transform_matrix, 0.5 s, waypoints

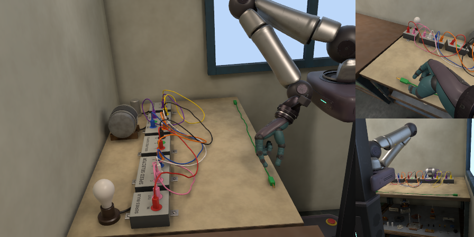R 330 155 50, 0 47 -88, 100 0 0, 11, tips 15 29 124, 15 66 126, 7 44 74, -10 40 66, -22 39 59. Base. Camera 600 985 580, 0 -92 -40, -100 3 -8
matrix: 0.003 1.000 0.003 0.330 0.884 -0.004 0.467 0.155 0.467 0.001 -0.884 0.050; gripper: 0.011; thumb: 0.015 0.029 0.124; index: 0.015 0.066 0.126; middle: 0.007 0.044 0.074; ring: -0.010 0.040 0.066; little: -0.022 0.039 0.059
base: 0.000 0.000 0.000

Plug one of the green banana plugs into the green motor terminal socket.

matrix: 0.018 1.000 0.013 0.339 0.757 -0.022 0.653 0.181 0.653 -0.001 -0.757 0.024; thumb: 0.015 0.028 0.125; middle: 0.006 0.044 0.074; little: -0.022 0.040 0.059
